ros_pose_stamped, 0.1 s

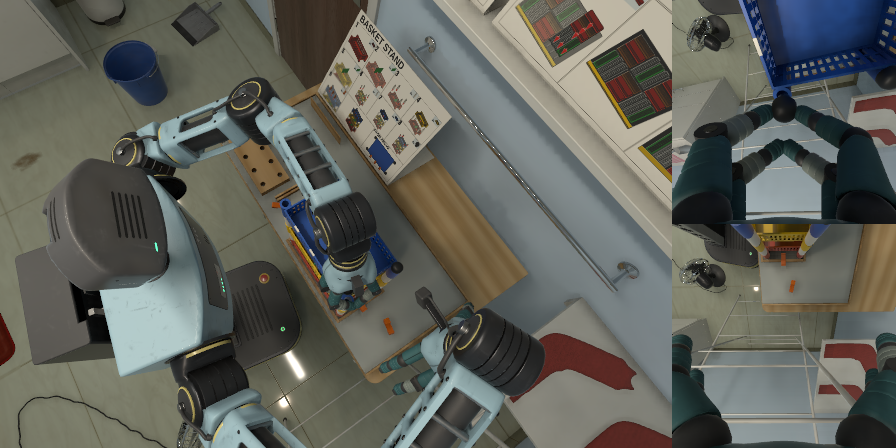R 437 -312 449, 0 0 -100, 98 17 0, 112, tips 19 -86 119, 19 86 119, -19 87 118, -19 -86 119. L 353 -182 394, -3 -36 -93, 100 -7 -1, 17, tips 18 16 130, 19 -16 130, -19 -5 127, -19 5 127. Base. Camera 271 -231 1066, 16 27 -95, 92 -39 4
right_pose: {position: {x: 0.4368, y: -0.3120, z: 0.4493}, orientation: {x: -0.643, y: -0.766, z: 0.000, w: 0.003}}
right_gripper: {position: 0.1117}
right_thumb: {thumb_x: 0.0186, thumb_y: -0.0861, thumb_z: 0.1187}
right_index: {index_x: 0.0186, index_y: 0.0861, index_z: 0.1187}
right_middle: {middle_x: -0.0186, middle_y: 0.0870, middle_z: 0.1183}
right_ring: {ring_x: -0.0186, ring_y: -0.0864, ring_z: 0.1185}
left_pose: {position: {x: 0.3528, y: -0.1816, z: 0.3943}, orientation: {x: 0.719, y: 0.671, z: -0.135, w: 0.122}}
left_gripper: {position: 0.0165}
left_thumb: {thumb_x: 0.0183, thumb_y: 0.0163, thumb_z: 0.1299}
left_index: {index_x: 0.0186, index_y: -0.0165, index_z: 0.1304}
left_middle: {middle_x: -0.0186, middle_y: -0.0053, middle_z: 0.1268}
left_ring: {ring_x: -0.0186, ring_y: 0.0049, ring_z: 0.1267}
base: {forward: 0.0000, left: 0.0000, turn_left: 0.000}

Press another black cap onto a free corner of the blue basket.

right_pose: {position: {x: 0.4369, y: -0.3114, z: 0.4494}, orientation: {x: -0.643, y: -0.766, z: 0.000, w: 0.002}}
right_index: {index_x: 0.0186, index_y: 0.0866, index_z: 0.1180}
right_middle: {middle_x: -0.0186, middle_y: 0.0878, middle_z: 0.1180}
right_ring: {ring_x: -0.0186, ring_y: -0.0873, ring_z: 0.1181}
left_pose: {position: {x: 0.3510, y: -0.2006, z: 0.3757}, orientation: {x: 0.724, y: 0.664, z: -0.138, w: 0.127}}
left_gripper: {position: 0.0019}
left_thumb: {thumb_x: 0.0183, thumb_y: -0.0047, thumb_z: 0.1208}
left_index: {index_x: 0.0186, index_y: 0.0165, index_z: 0.1114}
left_middle: {middle_x: -0.0186, middle_y: 0.0148, middle_z: 0.1139}
left_ring: {ring_x: -0.0186, ring_y: -0.0159, ring_z: 0.1137}
base: {forward: -0.0001, left: 0.0000, turn_left: 0.000}
